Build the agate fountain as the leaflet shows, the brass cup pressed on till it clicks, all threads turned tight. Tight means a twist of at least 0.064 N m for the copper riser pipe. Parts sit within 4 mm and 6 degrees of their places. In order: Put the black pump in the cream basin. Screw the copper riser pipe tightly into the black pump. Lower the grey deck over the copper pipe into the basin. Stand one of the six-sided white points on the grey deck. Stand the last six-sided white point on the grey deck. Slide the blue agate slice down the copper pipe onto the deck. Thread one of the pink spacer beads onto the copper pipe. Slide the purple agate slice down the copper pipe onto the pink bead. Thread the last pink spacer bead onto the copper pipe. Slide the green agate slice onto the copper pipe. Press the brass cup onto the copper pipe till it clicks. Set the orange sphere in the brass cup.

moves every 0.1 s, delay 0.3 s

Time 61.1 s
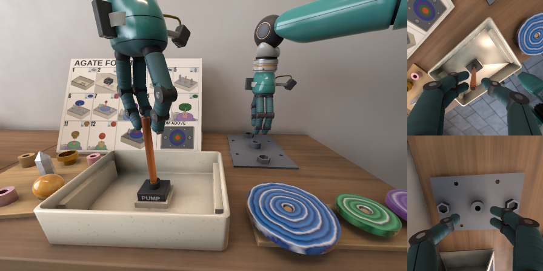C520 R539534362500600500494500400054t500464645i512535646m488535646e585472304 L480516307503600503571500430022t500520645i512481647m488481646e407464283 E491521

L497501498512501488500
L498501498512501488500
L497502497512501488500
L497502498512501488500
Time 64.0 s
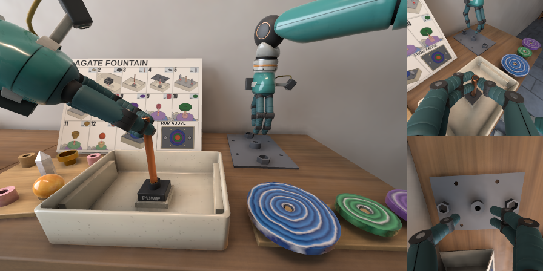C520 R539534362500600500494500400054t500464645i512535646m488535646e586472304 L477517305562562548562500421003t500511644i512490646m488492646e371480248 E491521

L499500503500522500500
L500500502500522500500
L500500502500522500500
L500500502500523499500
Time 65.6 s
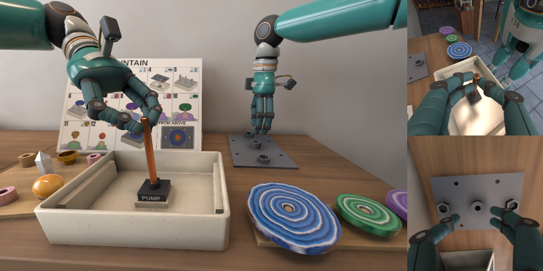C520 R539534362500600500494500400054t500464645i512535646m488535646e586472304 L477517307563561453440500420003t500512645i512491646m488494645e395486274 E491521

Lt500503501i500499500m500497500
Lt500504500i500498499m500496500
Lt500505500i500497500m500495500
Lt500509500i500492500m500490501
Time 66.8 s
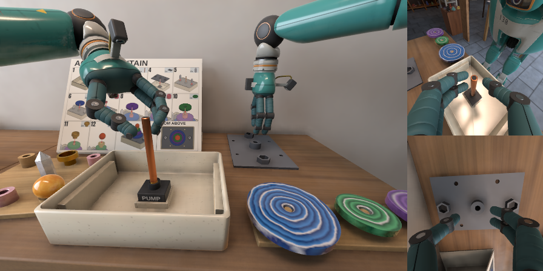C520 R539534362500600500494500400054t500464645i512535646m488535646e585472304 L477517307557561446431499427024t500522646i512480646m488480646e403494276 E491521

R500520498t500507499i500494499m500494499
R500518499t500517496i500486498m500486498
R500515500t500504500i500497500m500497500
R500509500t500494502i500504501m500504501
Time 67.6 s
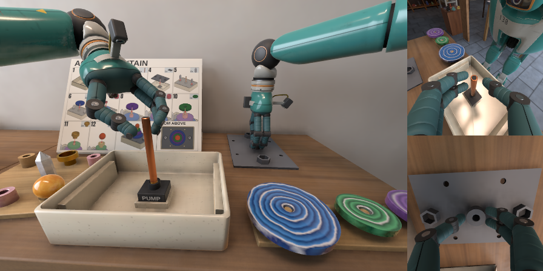C520 R539546361500600499494499400039t500472645i512528646m488528646e585478304 L477517307557561446432499427024t500522646i512480646m488480646e403494276 E491521

Rt500512500i500489500m500488500
Rt500503499i500498500m500498499
Rt500511496i500492498m500492497
Rt500522490i500484494m500483494
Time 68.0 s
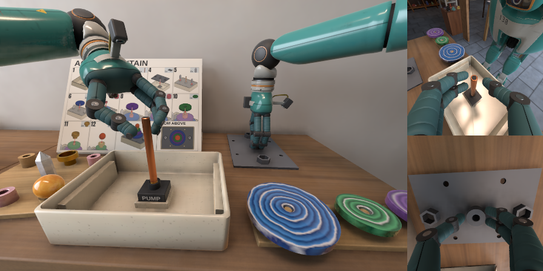C520 R539546361500600499494499400031t500476646i512524646m488524647e585478304 L477517307557561446432499427024t500522646i512480646m488480646e403494276 E491521

Rt500528487i500478492m500478492
Ri500479492
Rt500527487i500478492m500478492
hold
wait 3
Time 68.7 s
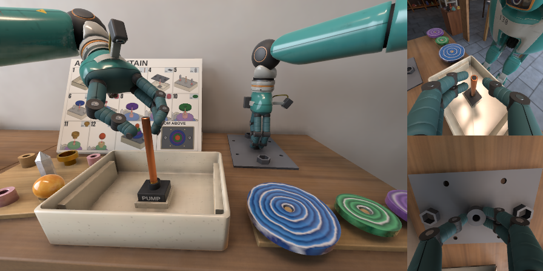C520 R539546361500600499494499400024t500479645i512521646m488520646e585478304 L477517307557561446432499427024t500522646i512480646m488480646e403494276 E491521

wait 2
R500488500 L500489500t500507499i500492500m500492500
R500476500 L499477500
R499465500500501500500 L494470499500499500500
R498460497e501478502 L488471498500497502500t500502500
R494460495500502500500 L482480499501493506500
R490466491500505500500 L478492498501489509500
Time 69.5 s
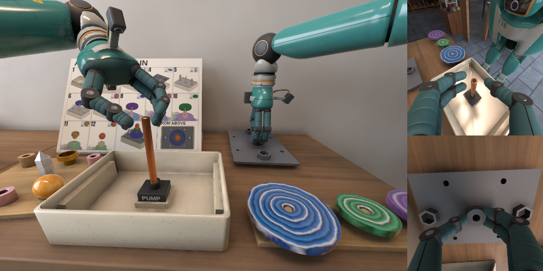C520 R539541361500600499494499400024t500479644i512521646m488520646e585476303 L477512307557562446431499427034t500526645i512475646m488475646e403492277 E491521

R485474486500511500500 L474502498501486511500
R482478483500515500500 L471507498501486512500
R479483481499517500500 L469510497501486512500
R476485479499518500500i500477491 L469510497502486511500
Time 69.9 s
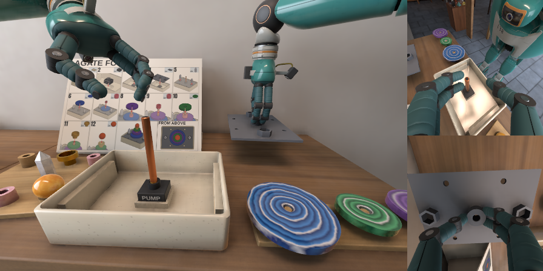C520 R536525359500600499490499401024t500479644i512521646m488521646e586468304 L470504306557567452439495421039t500528645i512472646m488472646e396486274 E491521

R475486477499518500500 L469510498502486511500
R475485477500518500500e493490502 L469510498501486512500
R475486478500518500500 L469511497501486512500
R475486478500519500500 L469511497501486512500
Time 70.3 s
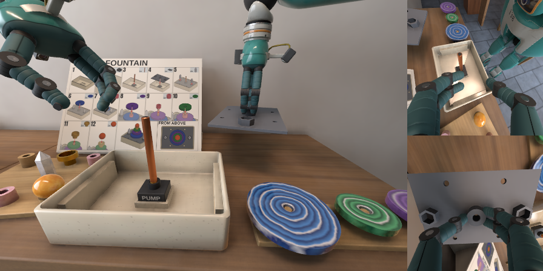C520 R527518351500600499466499406024t500479644i512521646m488521646e585464304 L456508306553577466460488409039t500528645i512472646m488472646e385483266 E491521

R475486477499519500500 L469510498501486512500
R476486478499518500500 L470510498502486511500
R476486478500518500500 L470510497502486511500
R475485478500518500500 L469510497501486512500
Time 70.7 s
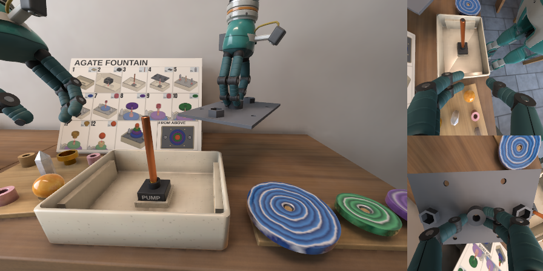C520 R516511341500600499441500419024t500479644i512521646m488520646e581461305 L443513305545587478483484403039t500528645i512472646m488472646e377480257 E491521

R475485478499518500500 L470510498501486512500
R476486478499518500500e484489501 L470511498501486512500
R476486477500518500500e483488501 L470511498502486512500
R476486478500518500500e481489501 L470510498502486512500
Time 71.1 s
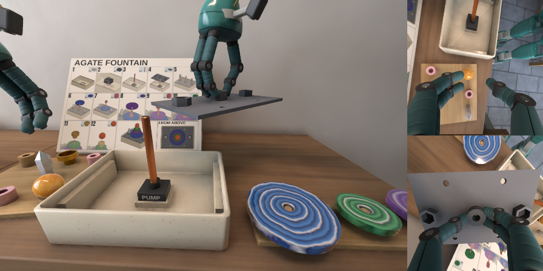C520 R506505332500600499422500438024t500479644i512521646m488520646e575458306 L429517304532594488507486401039t500528645i512472646m488472646e371476248 E491521

R476487478499518500500e481489500 L470511498501486511500
R475485478500518500500 L470509499501486511500
R476486478500518500500 L474509498501488510500
R477489479500518500500 L480508498501490508500
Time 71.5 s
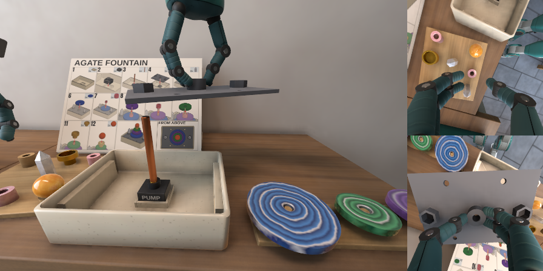C520 R495499322500600499408500461024t500479644i512521646m488520646e567453307 L415522304517599496530491405039t500528645i512472646m488472646e367472242 E491521

R480494482500518501500 L489504499501494505500
R483501485500517501500 L496501500
R488510488499510500500
R491517492
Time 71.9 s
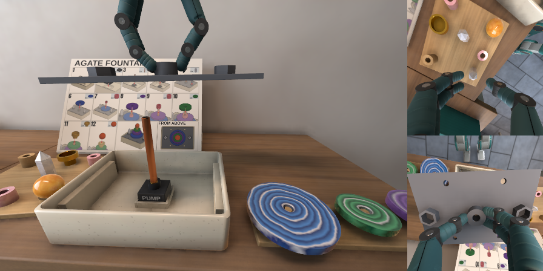C520 R484494312501600499401500488024t500479644i512521646m488520646e557449306 L404527303503600499548498412039t500528645i512472646m488472646e366471238 E491521

R495521496500500500500
R499519498
R500510500
hold
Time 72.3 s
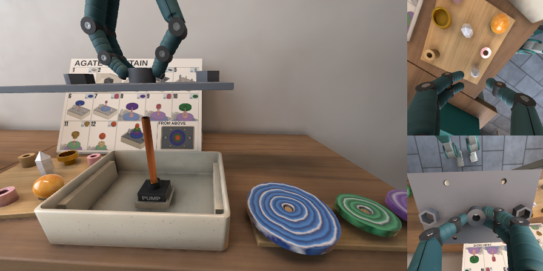C520 R478498307500600498400500503024t500479644i512521646m488520646e552450307 L403527303501600499550499413039t500528645i512472646m488472646e366471238 E491521

R500499500
hold
hold
hold
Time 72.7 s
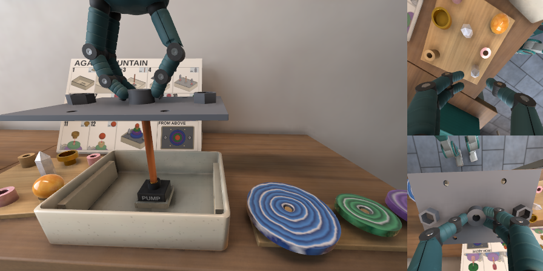C520 R478503307500600499400500503024t500479644i512521646m488520646e552453307 L403527303501600499549499413039t500528645i512472646m488472646e366471238 E491521

hold
R501503500501500501500
R501507500502499502500
R501507501t500526488i500477490
R501505500501499501500
R500505500
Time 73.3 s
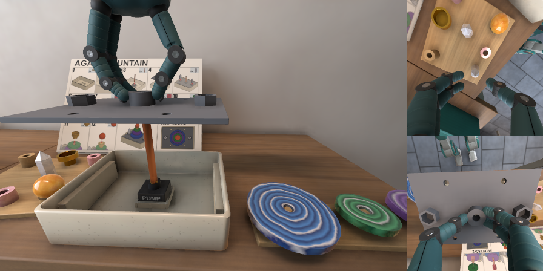C520 R478505307499600500400499503024t500479644i512521646m488520646e553453307 L403527303501600499549499413039t500528645i512472646m488472646e366471238 E491521

R500505500
R500506500
R500510500
R500519500e500507501
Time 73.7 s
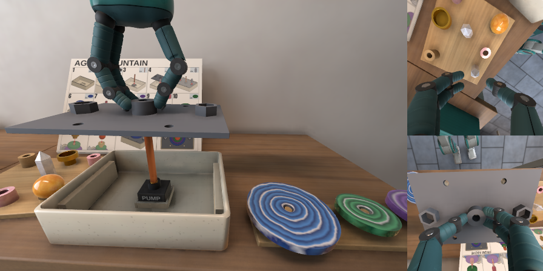C520 R478507307498600501400498502024t500479644i512521646m488520646e554455308 L403527303501600499549499413039t500528645i512472646m488472646e366471238 E491521

R500527499e500512501
R500532499e500517502
R500533500e500518501
R501529500e500516501
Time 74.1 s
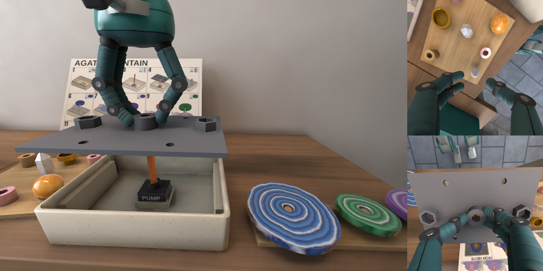C520 R478514307498600501400498502024t500479644i512521646m488520646e554457308 L403527303501600499549499413039t500528645i512472646m488472646e366471238 E491521

R500520500e500510500
R501512499
R500502500
hold
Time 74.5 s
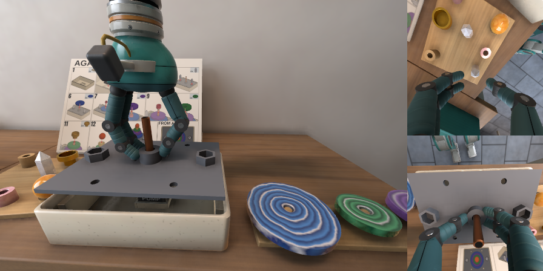C520 R478528307498600501400498502024t500479644i512521646m488520646e554465308 L403527303501600499549499413039t500528645i512472646m488472646e366470238 E491521

R500499500
hold
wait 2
R500501500 L500508499500499500500m500501500
R499504500500499499500 L500517499500499501500t500492498i500505499m500506499
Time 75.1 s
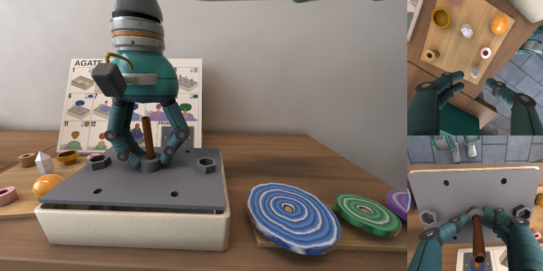C520 R478530307498600501400498502024t500479644i512521646m488520646e554467308 L403527303501600499549499413039t500528645i512472646m488472646e366471238 E491521

R499507500 L500521499500499501500t500497500i500502500m500503500
R500507500 L500520499t500493499i500505500m500505499
R500507500 L500519500t500484495i500513497m500513496
R500506500 L500517500t500498500i500501500m500502500
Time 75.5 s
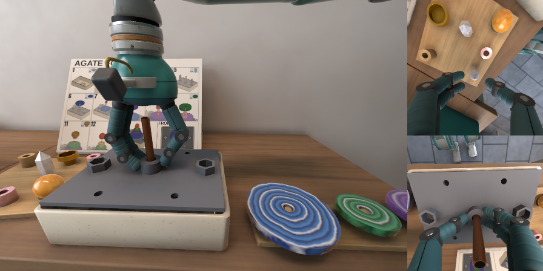C520 R478531307499600501400499501024t500479644i512521646m488520646e553467308 L403532303500600499550499414033t500525644i512474646m488475646e366472238 E491521

R500504500 L500510500t500506502i500498501m500497501
Lt500511504m500493503
Lt500506502m500496501
Lt500502500
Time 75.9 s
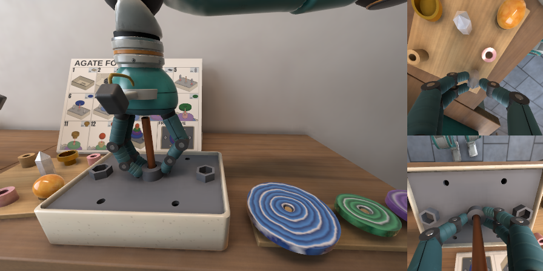C520 R478534307499600501400499501024t500479644i512521646m488520646e553469308 L403539303500600499551499414019t500517643i512480645m488482645e366476238 E491521

hold
R500500500t500520492i500482493m500483494 Lt500495500i500503500m500504500
Rt500507498i500494498m500494498 Li500504500m500505500
Rt500499500i500501500m500501500 Lt500495500i500504500
Rt500498500i500502500m500502500 Lt500495500i500504500m500505500
Rt500497500i500503500m500503500 Lt500495500i500504500m500505500
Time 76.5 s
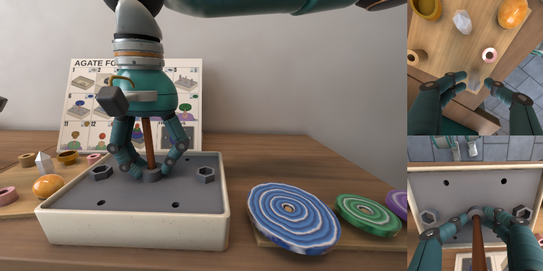C520 R478534307499600501400499501024t500479645i512521646m488520646e553469308 L403540303500600499551499414030t500524645i512477646m488477646e366476238 E491521

Rt500497500i500503500m500503500 Lt500495500i500504500m500505500
Lt500495500i500504500m500505500
Rm500502500 Lt500500499i500504500m500500499
Rt500498500i500501500m500502500 Lt500501499i500505500m500499499
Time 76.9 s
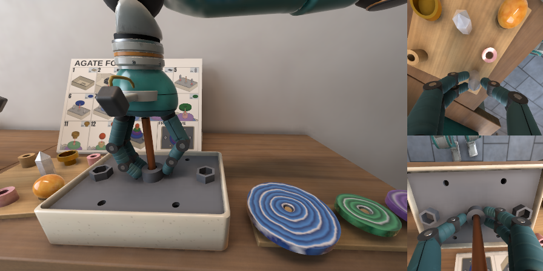C520 R478534307499600501400499501030t500476645i512523646m488523646e553469308 L403540303500600499551499414018t500518646i512482646m488483647e366476238 E491521

Ri500501500 Lt500491497i500505499m500507498
Lt500477490i500513494m500517494
Lt500471485i500519490m500523490
Ri500501500 Lt500474486
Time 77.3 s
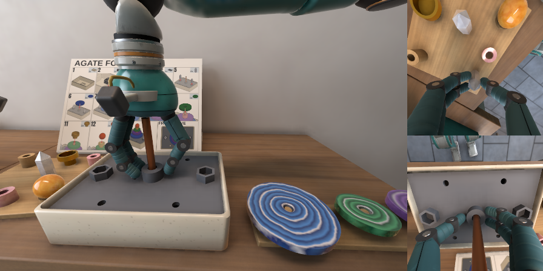C520 R478534307499600501400499501035t500474645i512526646m488526646e553469308 L403540303500600499551499414015t500517646i512486647m488484646e366476238 E491521

Lt500476487
hold
hold
R500488500 L500489500
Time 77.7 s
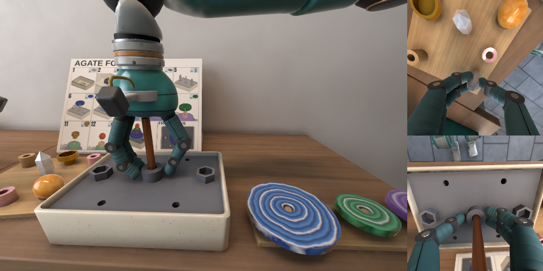C520 R478534307499600501400499501037t500472645i512527646m488527646e553469308 L403540303500600499551499414009t500513645i512488646m488485646e366476238 E491521

R500476500 L501477499
R500466500 L507468494
R501461500 L515467488t500475486i500519491m500524489
R503457500 L526473480t500472483i500522489m500526487
R508459501e507475498 L537483473500501500500t500469480i500524487m500529485
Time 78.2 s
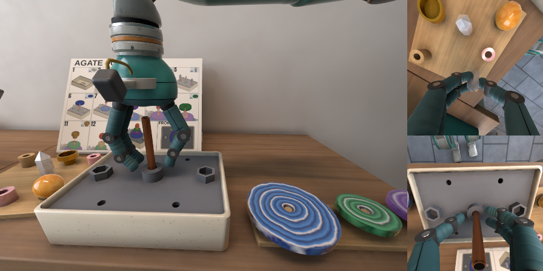C520 R478529307499600501400499501037t500472645i512527646m488527646e553466308 L403535303500600500551500414009t500513645i512488646m488485646e366474237 E491521

R522466503 L543490471t500468479i500525486m500530484
R536475505 L546493473500500500500
R547486506 L550494479501500500500i500526486
R553493507499500499500 L551493485t500470481i500524487m500529485e517508535
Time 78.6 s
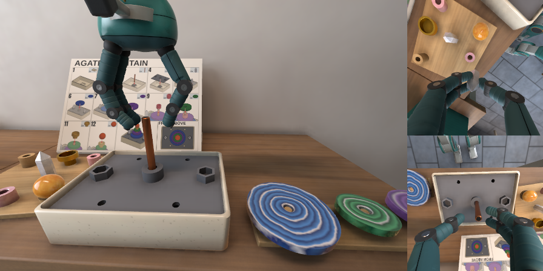C520 R480511307499600501400499501037t500472645i512527646m488527646e555457308 L414523295500600500550500413008t500512644i512488646m488485646e365469237 E491521

R554496507 L552493492500501500500t500473484i500522489m500527487e525508544
R553496507 L553492497t500477488i500518491m500523489e532507549
R553497506499500500500 L554492500500501499500e537497548
R554496507 L554492501i500518492e539491544
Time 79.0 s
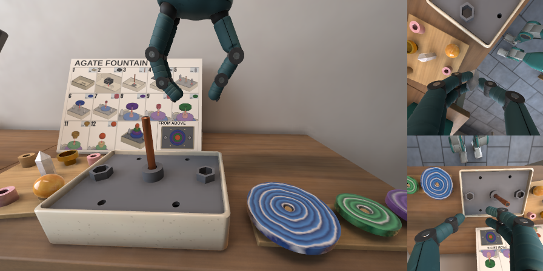C520 R499504310499600501400499501037t500472645i512527646m488527646e574453306 L435520285499600502550502413008t500512644i512488646m488485646e370472247 E491521

R554496507 L554492503501500500500t500475486i500519490m500525488e544484541
R553496507499500499500 L553492507501501500500t500477488i500518492m500523489e547485537
R553496507 L551493513e548492532
R553496507 L549493519
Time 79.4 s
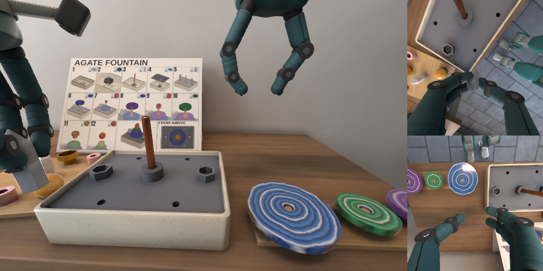C520 R523502313499600500400499501037t500472645i512527646m488527646e596453298 L458517284499600502548502412009t500512644i512488646m488485646e386471268 E491521

R550497507 L546493526501501500500
R546497506 L543494531
R536497505 L537499530t500475487i500519491m500525488
R524498503 L530506526501500499500t500472484i500522489m500527486
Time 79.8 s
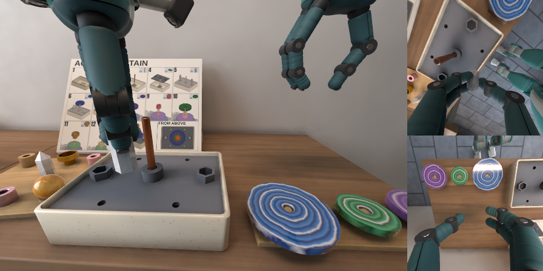C520 R546501316499600499400499501037t500472645i512527646m488527646e614451284 L481514289498600502547503412009t500512644i512488646m488485646e407467283 E491521

R512499502 L520514519t500469481i500524487m500530484
L511519511t500468480i500525487
L505521505501501500500t500470482i500523488m500529485
L502519502t500475487i500519491m500525488
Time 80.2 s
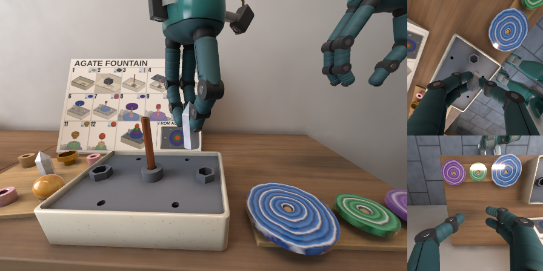C520 R562499318499600499400499501037t500472645i512527646m488527646e622450274 L497514302498600503547504412008t500512644i512488646m488485646e424466289 E491521

L501512500t500478488i500517492m500523489
hold
hold
hold
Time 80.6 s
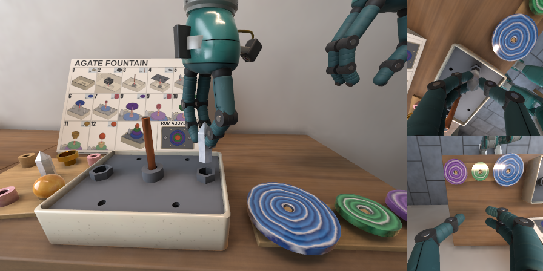C520 R563499318500600499400500501037t500472645i512527646m488527646e623450273 L501522305498600504546504411008t500512644i512488646m488485646e428471290 E491521

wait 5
R500501500
hold
hold
hold
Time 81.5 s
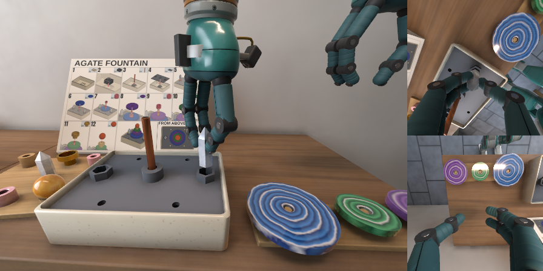C520 R563499318500600499400500501037t500472645i512527646m488527646e623450274 L501523305498600504546504411009t500512644i512488646m488485646e428471289 E491521

L500503500500498502500
L501507499500496503500t500477488m500524488
L501507499500497503500
L500505499
L500504500
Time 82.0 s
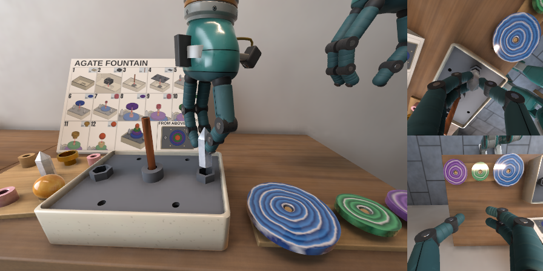C520 R563500318500600499400500501037t500472645i512527646m488527646e623450274 L501524305497600504547505412009t500512644i512488646m488485646e428472290 E491521

L500505500
L500506500
L500507500
L500510500t500474486i500520491m500527487
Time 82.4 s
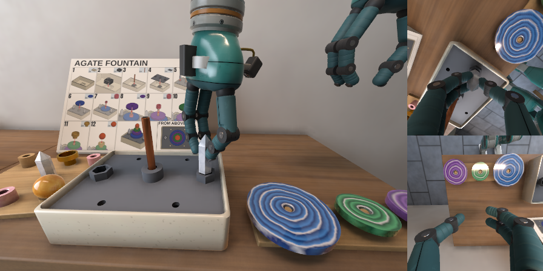C520 R563500318500600499400500501037t500472645i512527646m488527646e623450274 L501526304494600504549506413009t500512644i512488646m488485646e430472290 E491521

L499512500t500471483i500522489m500529484
L499513500t500468480i500525487m500532482
L499515500
L499516500
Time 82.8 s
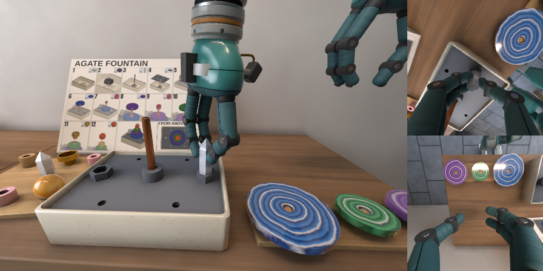C520 R563500318500600499400500501037t500472645i512527646m488527646e623450274 L501528305495600504549506413008t500512644i512488646m488486646e430473290 E491521

L499516500t500467479i500525487m500529486
L499517500
L499516500
L499512501
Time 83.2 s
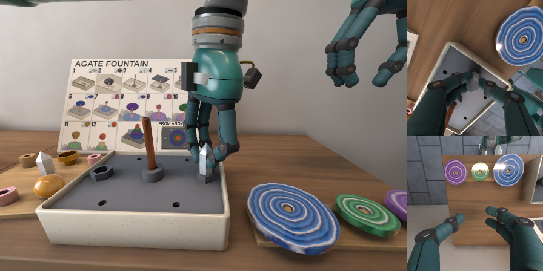C520 R563500318500600500400500501037t500472645i512527646m488527646e623450274 L501530305495600505549507413007t500512644i512488645m488486646e430475290 E491521

L499507501
L499503501
L499500501
hold
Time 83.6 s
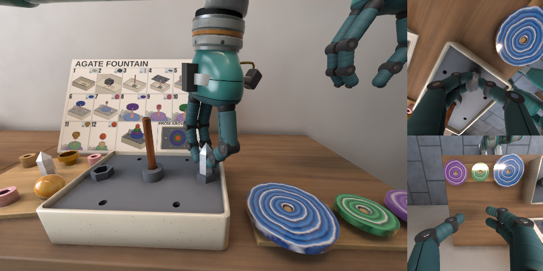C521 R566500315500600499400500502037t500472645i512527646m488527646e625450270 L504530303495600505548507413007t500511643i512488645m488485646e432474289 E491521

hold
Lt500471482i500523488m500527487
hold
Lt500480489i500516493m500519492
